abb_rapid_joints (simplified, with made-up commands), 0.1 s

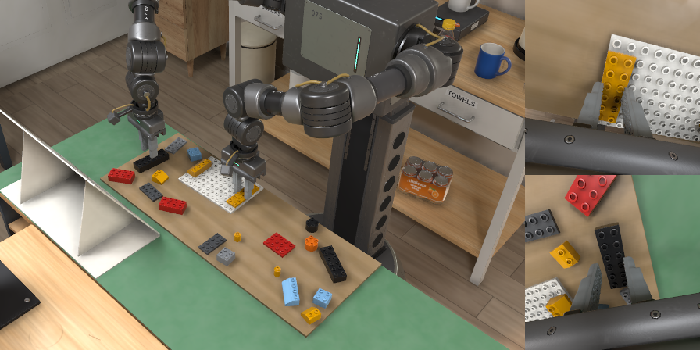R joints 107 28 -126 96 -61 12 -20, 551 -262 62, 0 -1 -100, -7 -100 1, 29. L joints 96 0 -110 97 -70 4 10, 464 10 36, 0 0 -100, 7 -100 0, 25. Torso joints 744. Base. Camera 1321 879 1172, -55 -51 -66, -70 71 3
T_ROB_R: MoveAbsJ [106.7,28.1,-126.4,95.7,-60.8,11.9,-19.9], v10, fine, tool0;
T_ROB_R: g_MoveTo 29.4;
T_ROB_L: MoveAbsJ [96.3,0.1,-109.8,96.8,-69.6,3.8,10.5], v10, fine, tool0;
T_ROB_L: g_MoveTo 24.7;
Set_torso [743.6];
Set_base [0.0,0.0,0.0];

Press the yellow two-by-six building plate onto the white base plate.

T_ROB_R: MoveAbsJ [106.7,28.1,-126.4,95.4,-60.8,12.0,-20.0], v20, fine, tool0;
T_ROB_L: MoveAbsJ [95.7,0.0,-110.2,96.7,-69.4,3.4,10.3], v30, fine, tool0;
T_ROB_L: g_MoveTo 0.0;
